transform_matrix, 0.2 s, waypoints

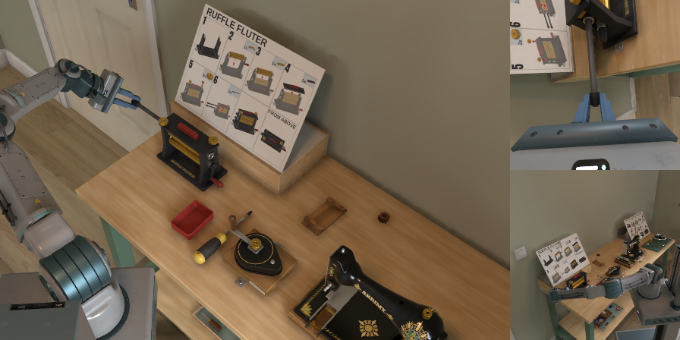R 736 -45 104, 22 -72 -66, -49 51 -71, 17. Base. Camera -594 -313 1305, 66 -4 -75, -6 -100 0
matrix: -0.843 -0.493 0.215 0.736 -0.480 0.508 -0.715 -0.045 0.243 -0.706 -0.665 0.104; gripper: 0.017
base: 0.000 0.000 0.000

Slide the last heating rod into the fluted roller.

matrix: -0.843 -0.494 0.214 0.723 -0.479 0.505 -0.718 -0.057 0.247 -0.707 -0.663 0.105; gripper: 0.000
